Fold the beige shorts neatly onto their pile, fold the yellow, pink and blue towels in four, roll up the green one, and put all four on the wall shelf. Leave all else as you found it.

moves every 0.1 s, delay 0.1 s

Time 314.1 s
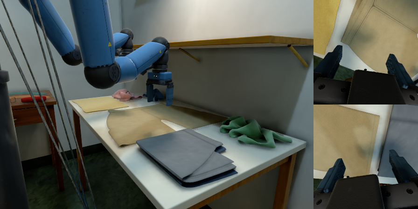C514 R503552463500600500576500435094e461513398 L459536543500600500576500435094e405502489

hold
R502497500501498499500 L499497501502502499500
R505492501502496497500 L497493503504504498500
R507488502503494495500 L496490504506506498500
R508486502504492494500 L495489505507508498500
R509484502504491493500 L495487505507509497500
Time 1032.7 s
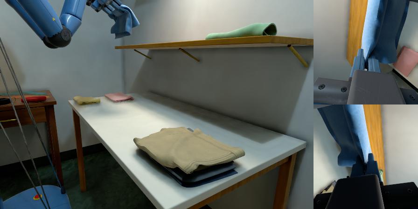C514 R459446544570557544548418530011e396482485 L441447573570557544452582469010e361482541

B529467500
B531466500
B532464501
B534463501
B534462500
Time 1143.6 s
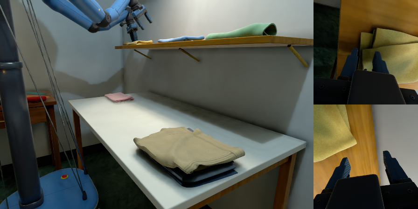C514 R484453641552579533566438542070e422453564 L458480678523597491552479417033e387453636

L500507500498501503500
L500507500499501502497
L500507500499501502500
L500505500499500502500
L500503500499500502500
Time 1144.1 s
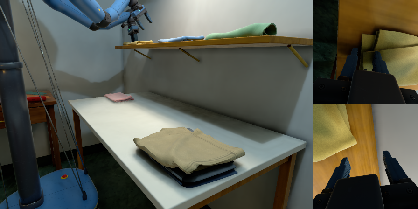C514 R484453641552579533566438542070e422453564 L458484678518598487552480417033e389449637

L500501500499500501497
L500501499498500499500
L500501499498500499496
L500501499498500499500
L500500499497500498495
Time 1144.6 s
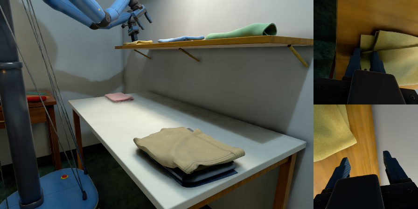C514 R484453641552579533566438542070e422453564 L458484678517597484552477418024e389448638

L501500498497500498500
L501500498498500498497
L501500498500500500500
L501500498503500502497
L501500498505500503500
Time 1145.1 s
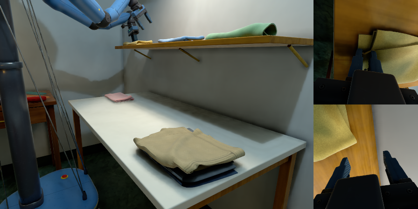C514 R484453641552579533566438542070e422453564 L458484677519596480552473419016e388448639

L501499498505500504497
L501499497505500504500
L501499498506500503497
L501499498505500503500
L501499498504500503497
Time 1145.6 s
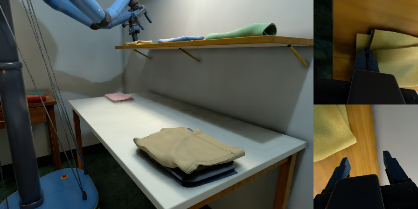C514 R484453641552579533566438542070e422453564 L459484676513599490553484417006e390449635

L501499499504500502500
L501500499503500502503
hold
hold
hold
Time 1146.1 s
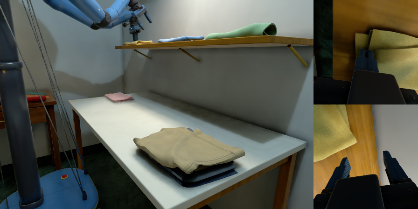C514 R484453641552579533566438542070e422453564 L460483676509599496554491416004e392448633

hold
L500496499500500499497
L501493499500500498500
L501492499500500497500
L501492499500500497500
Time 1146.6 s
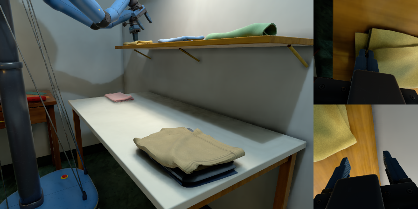C514 R484453641552579533566438542070e422453564 L460482675511599495554490416004e392449633

L501492499500500498500
L501492498500500498500
L501495499500500498504
hold
L500499500
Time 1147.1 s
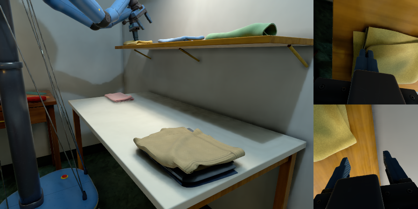C514 R484453641552579533566438542070e422453564 L460478675515599496553488416003e391449633

hold
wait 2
L502497500500500499500
L504494500
L505493501500500498500
L506494501
